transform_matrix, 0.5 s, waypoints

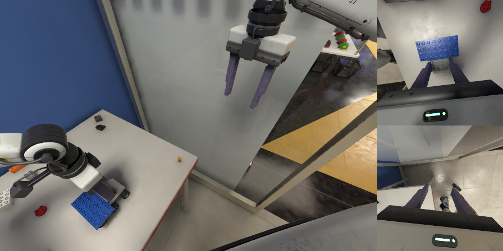R 450 -260 308, 0 0 -100, -87 -50 0, 76. L 381 203 74, 0 0 -100, 72 69 0, 57. Base. Head -15 47. Camera 147 -21 565, 66 -18 -73, -26 -97 0
right matrix: 0.499 -0.867 0.001 0.450 -0.867 -0.499 -0.001 -0.260 0.001 -0.001 -1.000 0.308; gripper: 0.076
left matrix: -0.694 0.720 -0.003 0.381 0.720 0.694 0.000 0.203 0.002 -0.002 -1.000 0.074; gripper: 0.057
base: 0.000 0.000 0.000
head: -0.262 0.821

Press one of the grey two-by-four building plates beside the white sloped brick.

right matrix: 0.499 -0.867 0.001 0.450 -0.867 -0.499 -0.001 -0.260 0.001 0.000 -1.000 0.308
left matrix: -0.695 0.719 -0.003 0.381 0.719 0.695 0.000 0.203 0.002 -0.002 -1.000 0.054; gripper: 0.047
head: -0.260 0.821
